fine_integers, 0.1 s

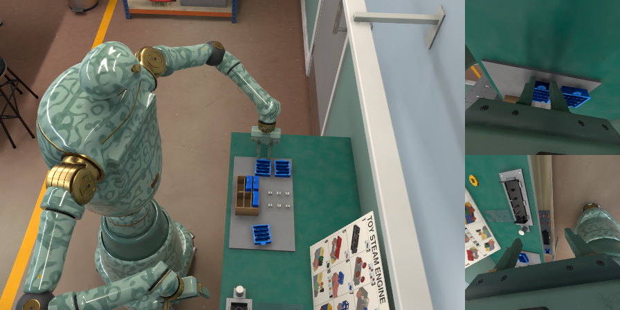R 405 -341 961, 27 21 -94, -88 -34 -33, 85. L 459 314 829, 8 -43 -90, 98 19 -1, 28. Base. Camera 641 -751 2234, -17 59 -79, 96 29 1
40470,-34075,96089,-23210,15660,-1528,8500,45929,31378,82862,17535,21368,-4126,2834,0,0,0

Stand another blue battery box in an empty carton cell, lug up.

40462,-34083,96093,-23209,15658,-1531,8500,46025,31242,82748,17520,21362,-4102,2834,22,-15,1
